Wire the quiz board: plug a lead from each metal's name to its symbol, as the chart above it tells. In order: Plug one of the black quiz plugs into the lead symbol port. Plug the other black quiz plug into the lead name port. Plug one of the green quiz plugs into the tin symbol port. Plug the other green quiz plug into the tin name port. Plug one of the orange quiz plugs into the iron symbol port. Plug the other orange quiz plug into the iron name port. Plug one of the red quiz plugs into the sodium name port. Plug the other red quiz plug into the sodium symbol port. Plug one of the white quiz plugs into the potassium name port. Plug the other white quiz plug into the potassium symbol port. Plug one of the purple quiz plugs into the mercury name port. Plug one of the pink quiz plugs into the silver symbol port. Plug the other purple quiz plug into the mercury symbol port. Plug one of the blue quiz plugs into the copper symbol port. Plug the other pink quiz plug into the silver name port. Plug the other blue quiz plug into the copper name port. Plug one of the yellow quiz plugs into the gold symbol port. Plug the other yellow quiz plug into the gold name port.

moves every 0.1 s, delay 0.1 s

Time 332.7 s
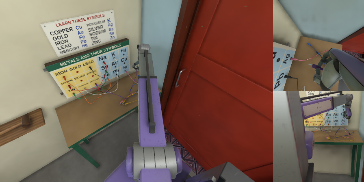C548 R490659453426567502566571525000t518537604i520557603m507533570r492528565l483531557e509608416

R487475511497495507500
R485478515499495505500
R483481519501496503500t501507495i501492496m500500499l501500500
R481485522501497501500t501505497i501494498
R480489523501497500500t501504497i501495498r500501498l501500501
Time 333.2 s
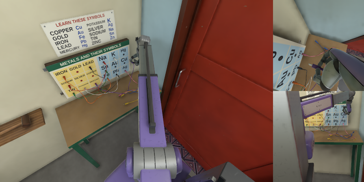C548 R483649461421562495558576528000t518536605i519557604m507533570r492528565l483531556e507601427

R481492523501497500500t500504497m500500501
R484495521i501494496
R487497517501499500500i501494497l500500502
R490498512500499500500m500500501r500500499
R494499507m500500502
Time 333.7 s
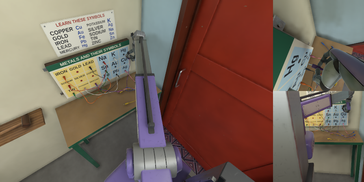C549 R475647470422562492557576531000t518536605i520557604m507533571r492529565l483531557e501599437

R498499503l501500502
hold
hold
hold
R498498502501500500500i501493496r499501499
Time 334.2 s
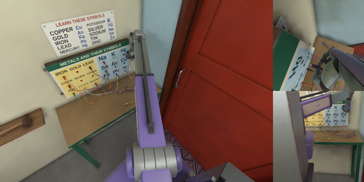C549 R475647471422562492557576530000t518536605i520557604m507533572r492529565l483531558e500599438

R496498505501499501500t500506496i501492495m500500499
R495498507m500500498r499500498l501500500
R495498507
R496498505
R496499504m500500499r500500498
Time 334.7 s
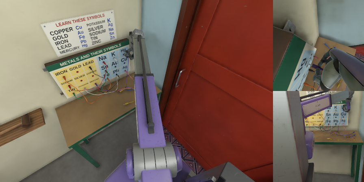C549 R473647474421561492556576532000t518536605i519557604m507533571r492529565l483531557e499599441

R497499503l500500501
R497499503
hold
R499499500
hold
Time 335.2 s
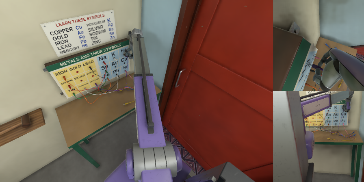C549 R472647476421561492556576532000t518536605i519557604m507533570r492529564l483531557e498599443

hold
hold
R500499500503502501500
R500499500505504502500t500509494i502490493l501500500
R500499500504503502500t501509494i502489493
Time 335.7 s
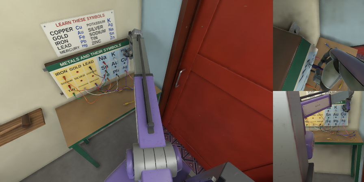C549 R471647476421561496556576533000t518536605i520557604m507533570r492529564l483531557e498599441

hold
R499499501t501510494
R497499502t502512493i500489493
R496499503t502514491i500487491
R495499503t503516489i501485489
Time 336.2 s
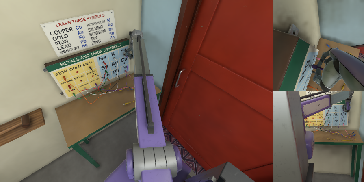C548 R471647477420560497556576533000t517537605i520556603m507533570r492529564l483531557e498599441

R495499504t504518487i504484488
R495499504t504520485i504482486
R496499505t504521485
R495500505
R494500506i505482485
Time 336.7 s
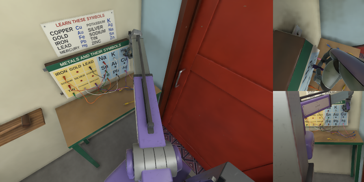C548 R473648482420560497556576533000t515537604i519556603m507533570r492529564l483531557e499601446

R493500507
hold
R494500505
hold
hold
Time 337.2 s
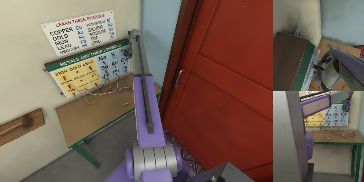C548 R472648484420560498556576533000t514538604i519556603m507533570r492529564l483531557e498601447

hold
R497500502500500500500
hold
R499499500
R502498497t505517489i504483488
R502498496t502508496i502493496
Rt499500500i500501500r500500499l499500500
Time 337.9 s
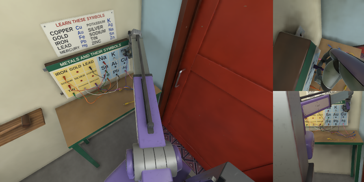C548 R469646479420560498556576533000t515537604i519556603m507533570r492529564l483531557e496599442

R501498498t499499500r500500499l499500500
Rr500500501l501500500
Rt499498500i499501500r500500501l501500500
Rt499497500i499502500
Rt500495501i499506501m500500503r500500503l500500502
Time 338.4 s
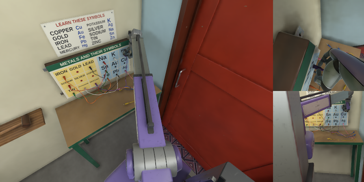C549 R470646479420560498556576533000t514536605i519558604m507533570r492529565l483531556e497599442

Rt502497500i499506501m500500507r499501507l500500505
Rt503499499i499504501m499502511r499501505l500501510
Ri500501500m500502507r499502509l500501510
R501500496i500499500m500501504r500501503l500500506
R503502493t501500500m500501503r500501503l500500505
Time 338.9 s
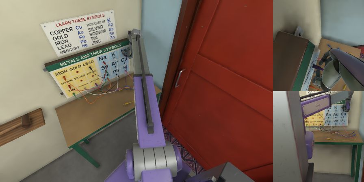C549 R470646479420560498556576533002t517533604i518564605m507534580r492530574l482531566e497599442

R504503490504501503500r500501503l500501502
R505503490508502506500m499502504l500501502
R504502492507503506500m500501503l500501502
R502500496504502503500m500501503l500501502
Rm500501503
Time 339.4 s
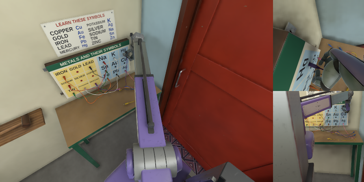C549 R471648475416555504552577537002t517533604i518563605m506535584r492532578l482532569e500603434

Rt500501500i500499500
Rt500504500i501496499
Rt500505500i501495499
Ri501495499
Ri500495499
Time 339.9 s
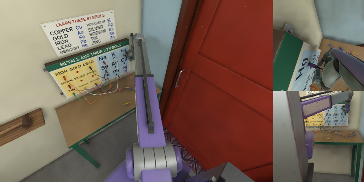C549 R471648476416555505552577538000t517537604i519559604m506536586r491532578l482532570e500603434

Ri500496499
Ri500496499
Rt500500499i500498499
Rt501509494i502491494m500499497r500499497l501500498
Rt503516488i504485488m500498496r500499496l502499496
Rt503521486i504482485m500498496
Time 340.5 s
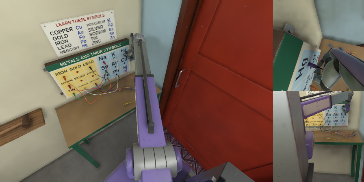C549 R471648476416555505552577538000t517538603i520554603m506536585r492531577l482532569e500603434

R499499500m500498496r500499496l502499496
R498499501m500498496r500499496l501499496
R497498502t503520486i504483487m500499496r500499496
R496498503m500499496r500499496l501499496
R495499504i504483486m500499496r500499496l501500496
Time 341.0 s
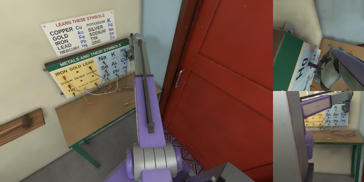C548 R471647476416555505552577537000t517539604i520553602m506533579r492530572l483530563e500603435

R494499505t504520485m500499496r500499496
R494500505m500499496r500499496l500500498
R493500506m500499496r500499496l500500498
R492500506
Rm500500497r500500496l500501499
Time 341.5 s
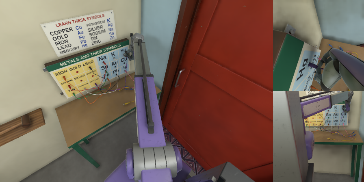C548 R473649480416555505552577537000t516539603i520553602m507532573r492528567l483530558e502605440

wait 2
R497499502
R501499498i504483486m500501499
R502499497t503514490i502489491m500501503r500501502l500500502
Rt502502498i500501499m500502511r500500503l500500509
R500498499t500492500i498510502m500502509r499501509l500501509
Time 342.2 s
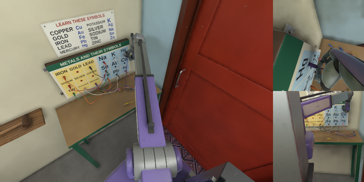C549 R471647476416555505552577537000t517539604i520553602m507533572r492529565l483531557e500603434

Rt501492500i498512503m500503511r499501507l500501511
Rt500491501i498512503m500501503r499501505
Ri499505502m500501503r500501503l500501505
Rt500498501m499501503r500501503
R501498499t500498500i500501500l500501502
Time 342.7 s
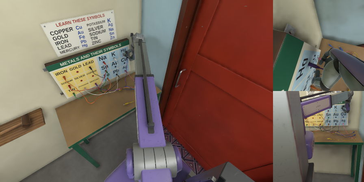C549 R471647476416555505552577538006t517530604i518566605m507535583r492531576l482532569e500602434

R506494500
R512491500m500501502
R516492493
R518497482500501500500
R521502469500503499500
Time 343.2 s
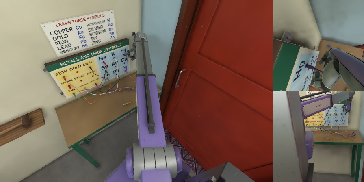C549 R477645473416555505552577537009t517528604i518568605m506536586r492531578l482532570e505600432

R526506460500505497500
R528511455500507492500
R527517455500508488500
R523523458500508484500
R519528461499508482500
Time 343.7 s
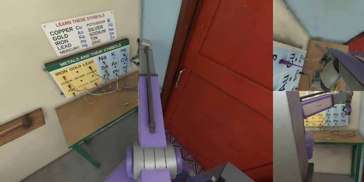C548 R489652454426565514566568531009t517528604i518568605m506536587r492531578l482532570e508604410

R515533464499507481500
R512536468498506480500
R509539472498504479500
R505540477498503479500
R502540481499502479500
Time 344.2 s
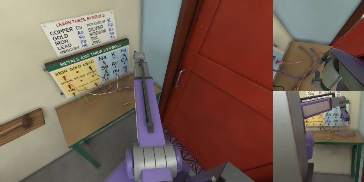C548 R496670439452586518587544523009t517528604i518568605m506536587r492531578l482532570e498617395

R500538484500501479500
R498536488501500479500
R497532491501499480500
R496527494502498482500
R495521497502497485500
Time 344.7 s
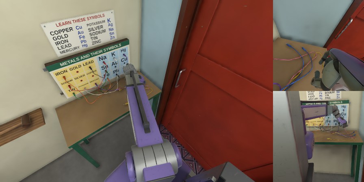C548 R496687434482596519596514524009t517528604i518568605m506536587r492531578l482532570e484633389

R494515501502497489500
R493511504501498493500
R495507504500499496500
hold
R500500500
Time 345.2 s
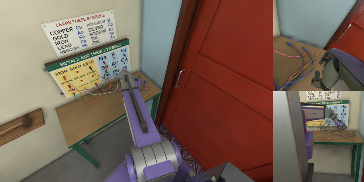C548 R494692435493598520596502527009t517528604i518568605m506536587r492531578l482532570e478640390

hold
hold
R498501501501493501500
R495503503501485502500
R494504503501480503500
R494504504502479503500
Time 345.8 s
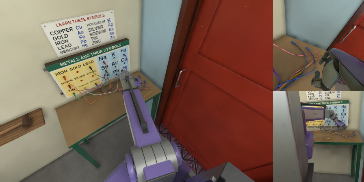C548 R492694436487597519591504541009t517528604i518568605m506536587r492531578l482532570e481640387

R494504504502479503500
R493504504502479503500
R493504503501479503500
R493505503501479504500
R493505504501479504500
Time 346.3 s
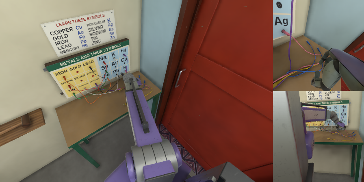C548 R489696438477596515571507570009t517528604i518568605m506536587r492531578l482532570e487642384

R493505504502480504500
R493505504502480503500
R494504504502479503500
R493504504501479503500
R494504504501479504500
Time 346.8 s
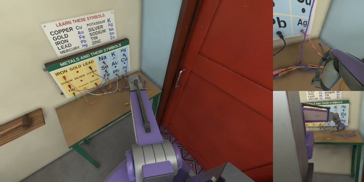C548 R485699440469595507543507590009t517528604i518568605m506536587r492531578l482532570e495645385

R493504504501480504500
R493505504501480504500
R492505504501479503500
R493504504501480503500
R496502502501487502500
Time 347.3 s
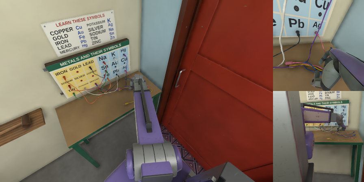C548 R481701441463593497510507599009t517528604i518568605m506536587r492531578l482532570e501648390

R499501501501494502500
R500500499
hold
hold
R494513507
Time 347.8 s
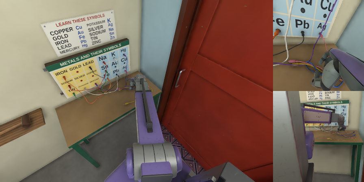C548 R480701441462592496505506600009t517528604i518568605m506536587r492531578l482532570e503649391

R488525514499500500500
R489530515
R495525510
R500518504
R501513501
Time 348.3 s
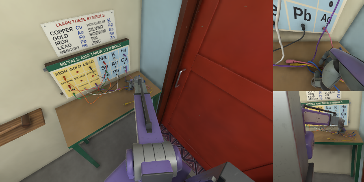C548 R477713447462592495505508600009t517528604i518568605m506536587r492531578l482532570e500659397

R500507499
hold
hold
Rt500502500i500498500
Rt500505500i500495500
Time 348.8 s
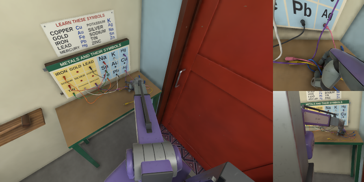C548 R477715447462592495505507600008t517529604i518567605m506536587r492531578l482532570e500660397

hold
Ri500495499
Ri501495499
Rt500501500i501495499
Rt500502500i501495499
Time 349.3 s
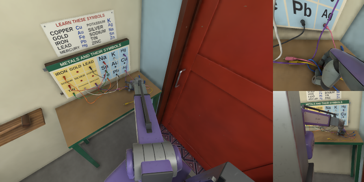C548 R477715447462592495505507600000t517534604i519560604m506536587r492531578l482532570e500660397

Rt500503500i501495499
Rt500504500i500495499
Rt500504500i500495499
Rt500504500i500495499
Rt500503500i501495498
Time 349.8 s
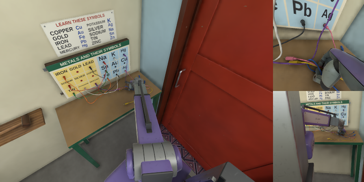C548 R477715447462592495505507600000t517538604i519554603m506536586r492531578l482532570e500660397

Rt500503500
Rt500500499i500498498
Rt500504497i501494496m500499499r500500499l501500500
Rt501508494i502490492m500498496r500499496l501499496
Rt502512493i503488491l502499496
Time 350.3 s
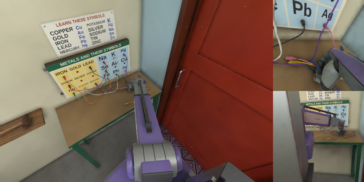C548 R477715447462592495505507600000t518539604i520553603m506535585r492531577l482532569e500660397

Rm500498496r500499496
Rm500498496r500499496l502500496
Rm500498496r500499496l501500496
Rm500499496r500499496
Rm500499496r500499496l501499496
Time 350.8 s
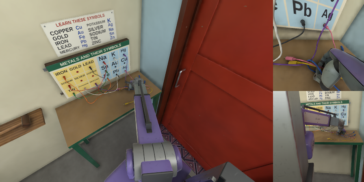C548 R477715447462592495505507600000t518539603i520552603m506533579r492529571l483531562e500660397

Rt501510494i502490493l501500498
Rt500504497i501498497m500500502r500500501l501500502
Rt499496501i499508501m500501503r499502505l500500505
Rt499493501i498513502m500504509r499502506l499501509
Rt500490503i497514503m500504508r500501504
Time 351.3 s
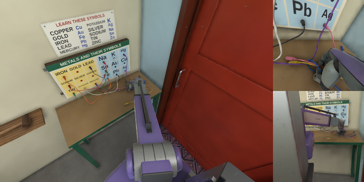C548 R477715447462592495505507600000t517536604i519558603m506534581r491530574l483531565e500660397

Ri498508502m500501504r500501503
Rt500497500i499502501m500501502r500501502
Rl500501502
R500498500
R500494500
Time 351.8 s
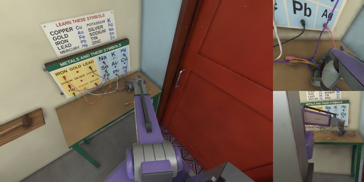C548 R477715447462592495505507600006t517530605i518566605m507536586r491532578l482532570e500660397

R500491500
hold
hold
hold
Rt500503500i500497499
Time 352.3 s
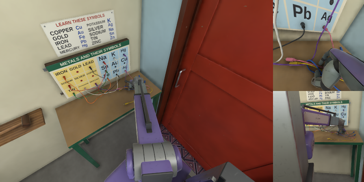C548 R477713447462592495505507600006t517530604i518566605m507536586r491532578l482532570e500658397

Rt500505500i501495499
Ri501495499
Ri501495499
Rt500502500i500495499
Ri500495499
Rt500502500i501495499
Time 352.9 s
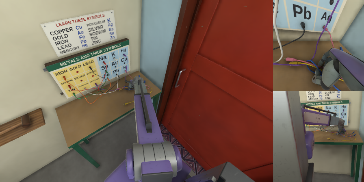C548 R477713447462592495505507600000t517535604i519558604m507536586r491532578l482532570e500658397

Rt500503500i501495499
Rt500504499i501495498
Rt500504499i500495498
Rt500504499
Rt500501499i500499499
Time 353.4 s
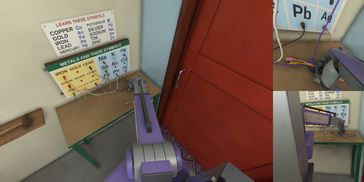C548 R477713447462592495505507600000t517538604i520553603m507536586r491532578l482532570e500658397

Rt500503497i501495496m500500499r500499498
Rt501508495i502491494m500498496r500499496l501500497
Rt502512493i503489492l502499496
Rm500498496r500499496
Rm500498496r500499496l502499496
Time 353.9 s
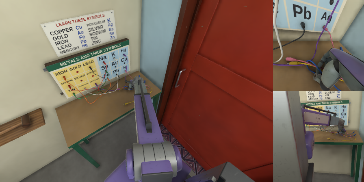C548 R477713447462592495505507600000t518539604i520552603m507534582r491531575l483531566e500658397

Rm500498496r500499496l501499496
Rt501511493m500499496r500499496
Rm500499496r500499496l501499496
Rm500499496r500499496l501500497
Rm500499496r500499496
R502497500m500499496r500499496l500501498
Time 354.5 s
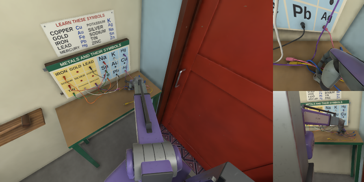C548 R477713447462592495505507600000t518539604i520552603m507532575r492529569l484530560e500658397

R505494500m500500496r500500496
R506492500r500500496l500501499
R506492500m500500497r500500496l500501499
R504494500m500500498
Rr500500497
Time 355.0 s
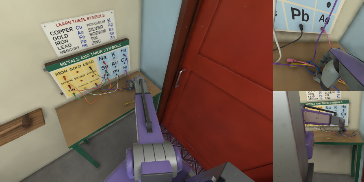C548 R479710447462592495505507600000t518539604i520552603m507532571r492529565l483531557e502656397

R501498499
hold
hold
R505499499500500499500
R510499498
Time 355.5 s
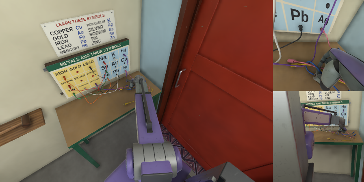C548 R480710447462592495505507600000t518539604i520552603m507532570r492529564l483531556e502656397

R517498497500500499500
R521498496500500498500
R524498496
R524498495500500498500
R525498495500500498500
